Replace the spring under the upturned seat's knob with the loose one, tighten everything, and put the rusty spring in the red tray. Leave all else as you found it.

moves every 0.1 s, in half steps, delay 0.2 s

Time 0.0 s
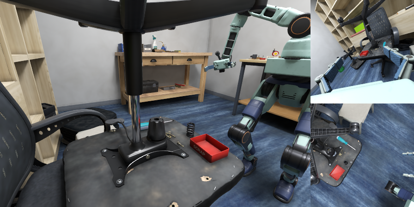C519 R595522477449507414417523551138e646432518

hold
R499500498
R494504494
R487508484e498504501
R480512470502498499500e499506503
R473516458504498498500e496508502
R466520448504498498500e492510502
R459520436504496498500e489514501
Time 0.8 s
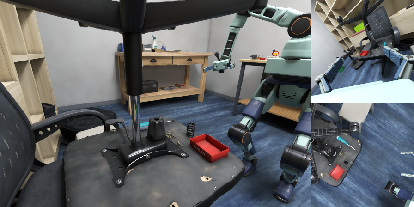C519 R592523473450507414417523550138e645433519

R454518425504496495500e489514501
R451516411504496495500e489514501
R451510404507496496500e489516501
R451504395508496498500e489516501
R453496389508496498500e489518501
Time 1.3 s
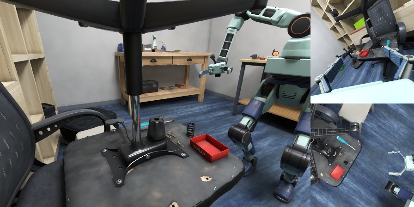C519 R581528454453511412416524548138e642437519

R457486385510496497500e488518499
R462474382510496497500e489518501
R471464382510496497500e489520501
R478454385512496498500e492522502
R486444392513496500500e492522502
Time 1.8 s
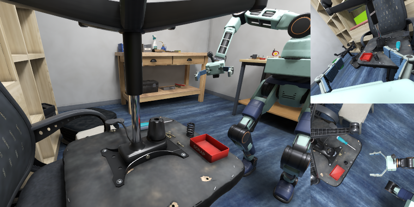C519 R568526423458519411414522546138e639443519

R495436401513496502500e492522502
R502430410514498504500e492524502
R510424425516498505500e495524503
R517422441516500505500e497524504
R516424458514502506500e496528505
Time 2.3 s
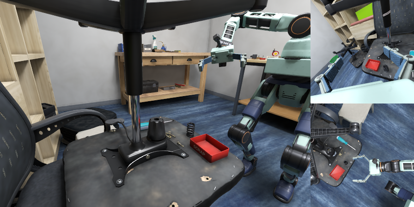C519 R564510394461529413412517545138e636448519

R519428472514504504500e496530505
R513438491514508501500e497526504
R510446506513512500500e498530505
R511454517512512498500e500526504
R510460524510514497500e499528503
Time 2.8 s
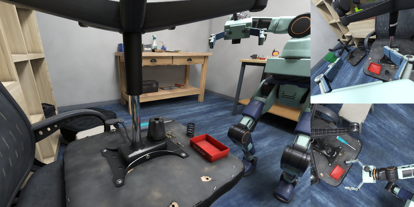C519 R568490384457541419413507549138e635454520

R512466527510512497500e499528503
R511468530511512499500e499520503
R511474530508510498500e500518500
R510478528508510498500e499516503
R510484527506508499500e500514500
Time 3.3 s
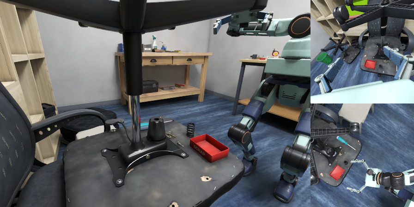C519 R572479390449550430420503560138e635461521

R509486520506508499500e498506501
R504490516e500504500
R503494510502502499500e499506498
R501498506
R501500502
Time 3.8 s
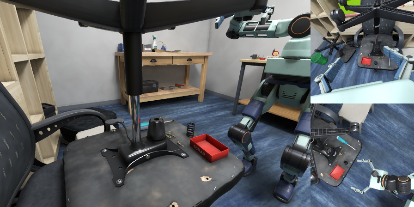C519 R574474397445555437425500566138e635464522

hold
hold
R500502500
R500510500e498508496
R500522500e498520496
R500532500e499530498
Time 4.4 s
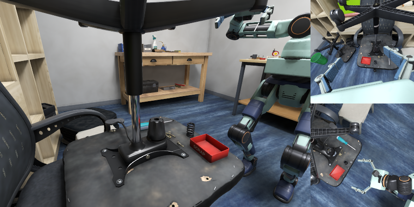C519 R575474398445555437425500566138e635465522

R500532500e503526501
R500534500500502500500e500528500
R500532500e499530498
R500536500e499536498
R500542500e500542500
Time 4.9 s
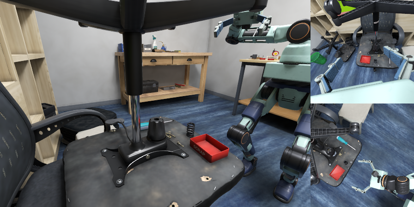C519 R575483398444555438425500567138e635472522

R500544500e500544500
R500540500e500540500
R500538500e500538500
R500540500e500540500
R500542500e500542500
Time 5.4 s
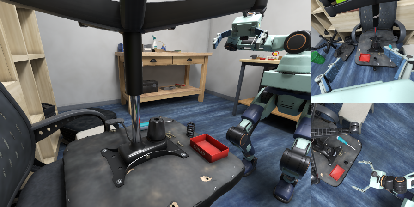C519 R575494398444555438426500567138e635483522

R500542500e500542500
R500542500e500542500
R500544500e500544500
R500546500e500546500
R500544500e500544500
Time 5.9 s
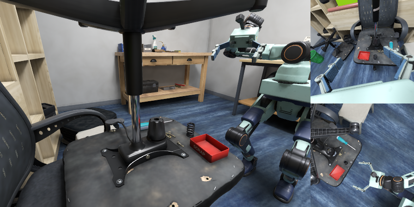C519 R575506398444555438426500567138e635495522

R500542500e500544500
R500544500e500544500
R500544500e500544500
R500542500e499542498
R500530500e498534496
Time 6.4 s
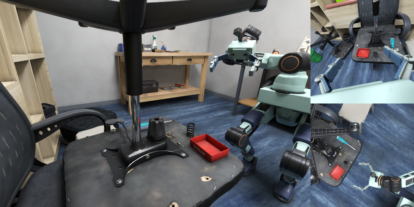C519 R575518398444555438426500567138e635507522

R500520500e499522498
R500510500e500510500
Re500502500
hold
hold
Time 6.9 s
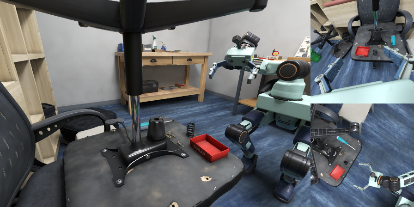C519 R575524398444555438426500567138e635515522

hold
B503499498
B512495491
B526488481
B538483472
B543480468
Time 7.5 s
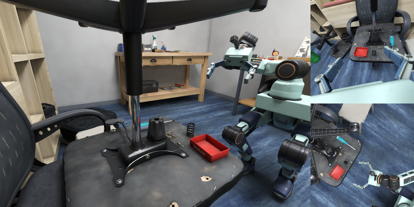C519 R570524399443555439427500568138e634515522

B540482471
B529487479
B514494489
hold
hold
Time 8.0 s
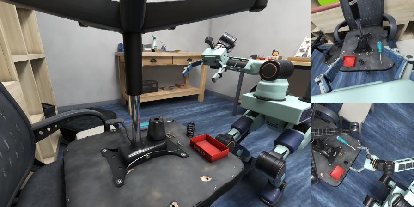C519 R544525407438555444434501575138e620515524

hold
hold
hold
R482514500503502496460
R462530500507506492460
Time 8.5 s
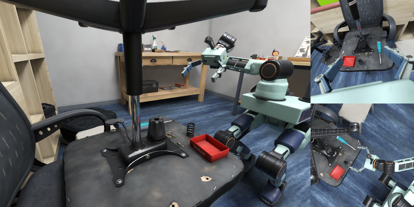C519 R545525408437555445434500575138e619515524

R443548499509510486460
R433558497509512484460e444484466
R427564498512514485460e440488464
R425566499512514485500e439490458
R426566501512514485500e444490457
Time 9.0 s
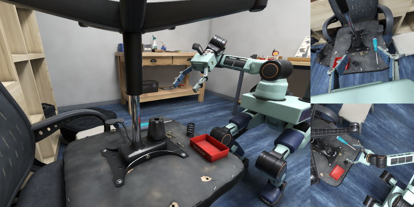C519 R531536407440565453440502580096e610512519

R426568501512512485500e443494453
R428568500512512485500e445500452
R432568500510514485500e444508446
R438564499511512487500
R448554500508510489500
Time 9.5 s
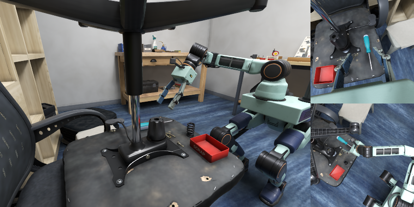C519 R511555407447579468450501586078e594510506

R462538500505506493500
R473526501504504495500
R488512499
hold
hold
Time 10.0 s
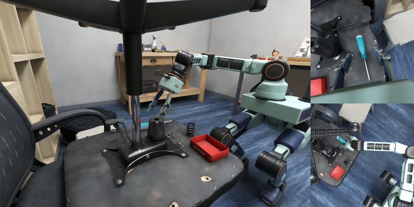C519 R500566407453585476455500589078e584512496

hold
R496500497505500493500
R493500495509500484500
R489500492512500476500
R487504493514500470468e461488430
R489518492517500468500e461496421
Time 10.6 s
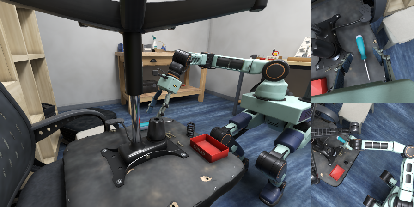C519 R499567406458588479455499590078e581510492

R493530495517500468500e463502418
R495536496515500472500
R496538497513500477500
R497532499511500483500
R500522500506500490500
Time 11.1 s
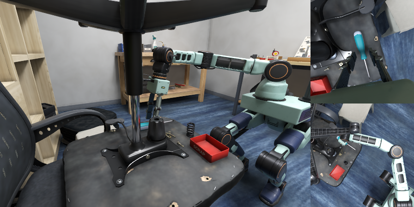C519 R497572405485599492455501589046e571509471

R501512502
R500504500502502499500
hold
R500500500500500500460
R498500501500500500460
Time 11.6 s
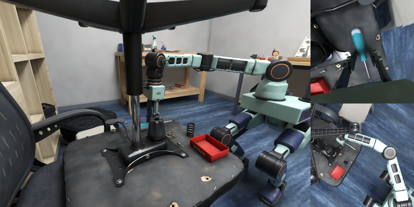C519 R497578405495600498455500589046e568511462

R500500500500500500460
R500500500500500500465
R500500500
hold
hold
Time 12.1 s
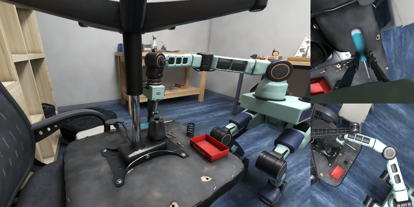C519 R497578405495600498455500589022e568511462

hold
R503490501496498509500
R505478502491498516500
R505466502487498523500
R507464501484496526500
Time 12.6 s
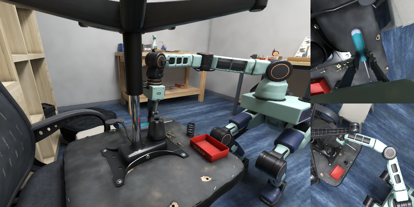C519 R497577405493600497455500589022e569510465

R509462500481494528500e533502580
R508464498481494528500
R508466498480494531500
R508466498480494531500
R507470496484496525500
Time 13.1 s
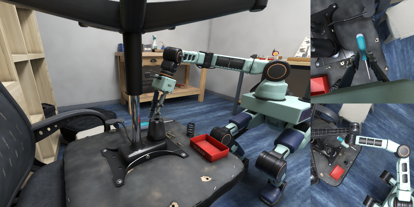C519 R499567405468593482452501588019e578509485

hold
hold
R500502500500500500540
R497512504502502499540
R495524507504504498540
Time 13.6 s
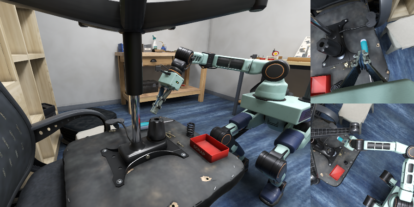C519 R500562404453583471449501586000e584510496

R495526507504504498540
R497520506504504498540
R497512504501502497538
hold
R501500502500500500500
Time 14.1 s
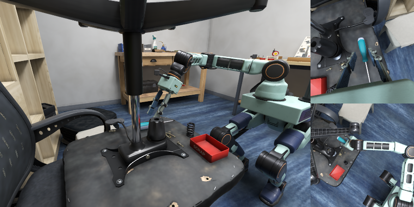C519 R499566405453585475452500588053e584511495

hold
R500500500
hold
R500500500502500499469
R500504500503500494500
R497510499508502485500
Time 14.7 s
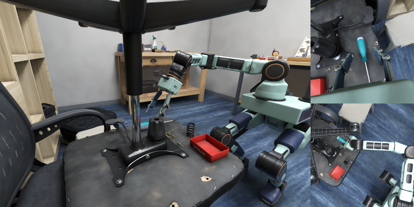C519 R499567406454585475452500588077e584511495

R496518500513502477500
R496520497516502471500
R496520497517502468500e461496426
R496520497517502468500
R496524497516502471500
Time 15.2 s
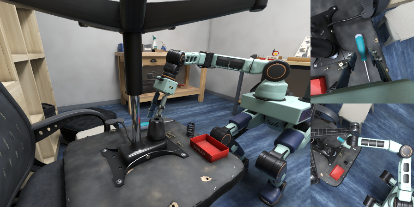C519 R498570406468593483453500588046e578508485

R498522496515500476500
R499520498511500483500
R497518499506500490500
R498510501503500496500
R500504500
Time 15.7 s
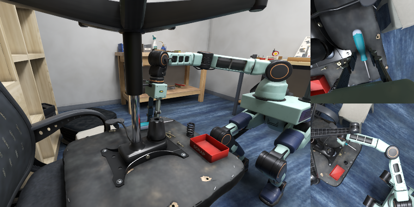C519 R498576405493600496453500588046e569509466

hold
R500500500500500500460
R501500502500500500460
R500500500500500500460
R498500501500500500465
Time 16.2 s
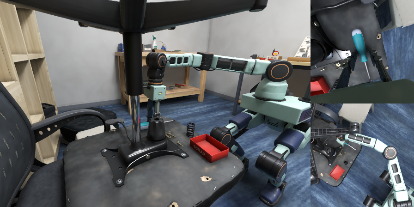C519 R498578405495600497453500588046e569510464

hold
R500500500
hold
hold
R500500500500500500510
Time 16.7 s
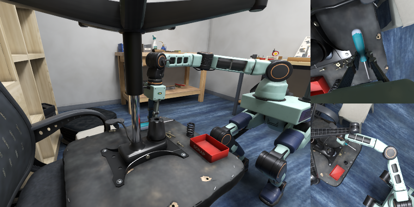C519 R498578405495600497453500588022e569510464

R500500500500500500509
hold
hold
R501502502
R503504501
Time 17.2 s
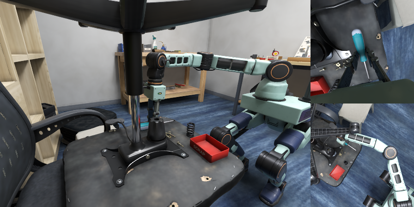C519 R498578405495600497453500588031e569510464

R503504501500500500469
hold
hold
hold
hold
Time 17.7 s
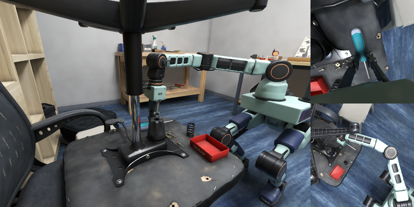C519 R498578405495600497453500588022e569510464

hold
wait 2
R503490501497500506500
R505478502492500515500
R505468502487498523500
R506464499483496527500
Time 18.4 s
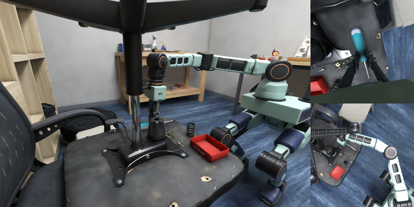C519 R498578405493600497453500588021e569510466

R508462498481496528500e536502581
R508462498482496530500
R510466497482496530500
R510466497479494529500
R507464496479494529500
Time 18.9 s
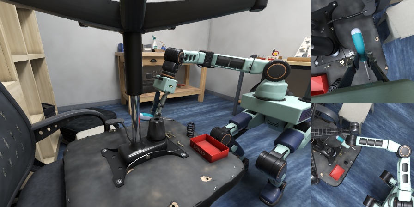C519 R500568405467593482451500587021e578508486

R507462496482496530500
R507460492483498532500e536524547
R506458490483500532500e534530543
R505456488483502532500e528528531
R505454484483506532500e518534522
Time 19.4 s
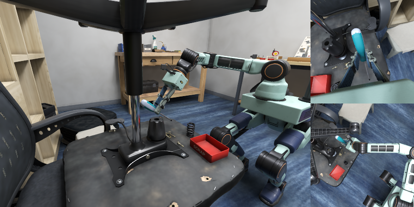C519 R502558404443575466448500585021e589511502

R505452479486508533500e506540508
R503450476487510532500
R502448474486514530500
R500442470488518529500
R498442467488520529500
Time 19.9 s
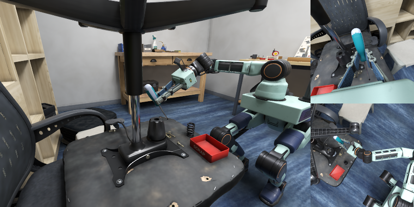C519 R503545399422549461454497589021e593521507

R499440464488522529500
R498442462490522528500
R499444460490524528500e447518422
R500452453492524527500
R502460440493526526500
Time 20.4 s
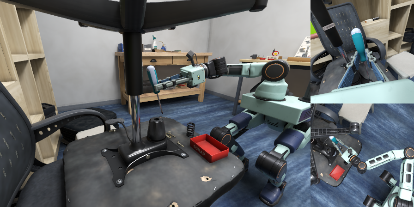C519 R503529390406523474472497596021e583527494

R503474433495524521500
R505488432496522514500
R506498447497516508500
R506502460498510505500
R501502481
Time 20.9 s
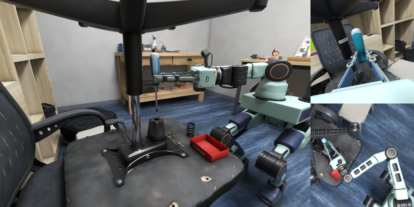C519 R504521374400502495495500600021e569528465

hold
hold
hold
R499502503500482500500
R500504504502464499500
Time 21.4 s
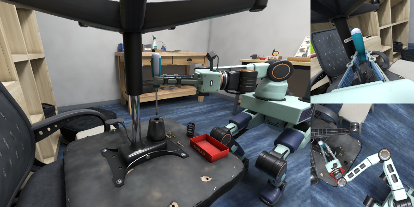C519 R504521369400500500500500600021e567528457

R501506506502450499500
R500510504500446500500
R500516504500448500500
R501516502500456500500
R501510502500474500500
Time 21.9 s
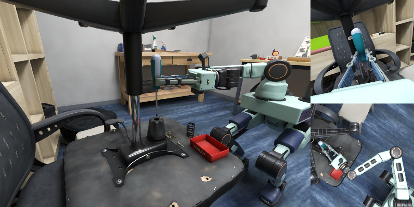C519 R504522370405500468468500595021e575529480

hold
hold
hold
R499506498500498500500
R497514495
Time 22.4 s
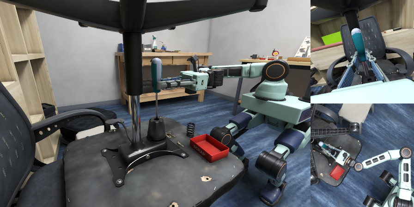C519 R504525370414500449449500586021e582530492

R498514496
R501510497
hold
R500502500
hold
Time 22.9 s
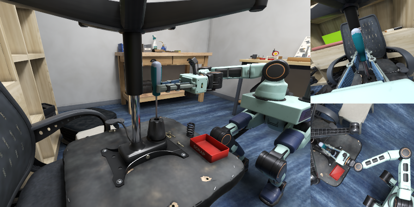C519 R504527369414500448448500586021e582532492

hold
R501504502
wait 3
R500504504
R502502508
R497502504
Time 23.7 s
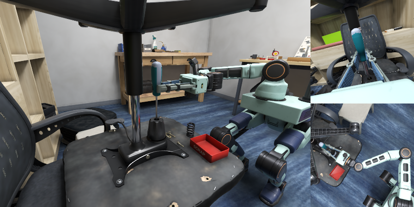C519 R504527369414499448448500586021e582533492

R495498498
R499498498
R507500501
R504502498
R497502495
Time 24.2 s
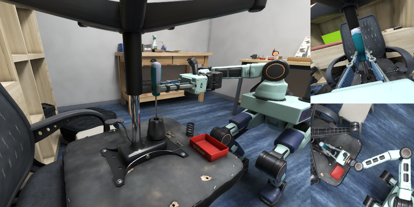C519 R504528370414500448448500586021e582532492

R498500496
R500502500
R501502502
hold
hold
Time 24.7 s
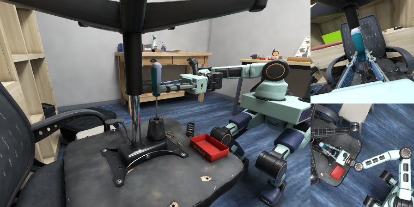C519 R504528370414500448448500586021e582532492

R500506500
R501510502500498500500
R499512503500490500500
R498512501501482497500
R496512502503472496500
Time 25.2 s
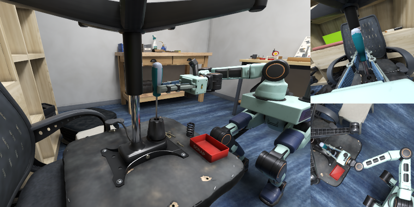C519 R504528370415499447447500585021e583534493

R496512502503464496500
R496512502501460497500
R496512502504460498500
R498512501504460498500
R498512501503458496500
